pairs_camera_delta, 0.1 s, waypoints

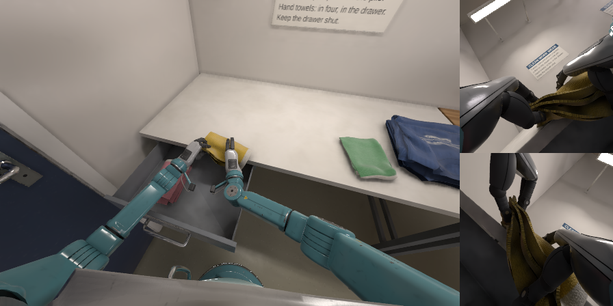R -1 5 707, -2 -21 98, -2 -98 -21, 96, tips 15 -22 117, 21 112 121, 4 113 122. L -101 -23 671, 43 -17 88, -30 90 32, 5, tips 14 -35 124, 22 -54 127, 2 -55 127. Base. Head 5 50. Camera 1350, 0 -64 -77

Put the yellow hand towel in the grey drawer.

R: position x=+0 y=+0 z=-2 thumb thumb_x=+0 thumb_y=+2 thumb_z=+0 index index_x=+0 index_y=-6 index_z=+3 middle middle_x=+0 middle_y=-8 middle_z=+4 | L: position x=+0 y=-1 z=+0 grip=-4 thumb thumb_x=+6 thumb_y=-38 thumb_z=-19 index index_x=-3 index_y=+29 index_z=-15 middle middle_x=+3 middle_y=+15 middle_z=-8 | base forward=+0 left=+0 turn_left=+0.0
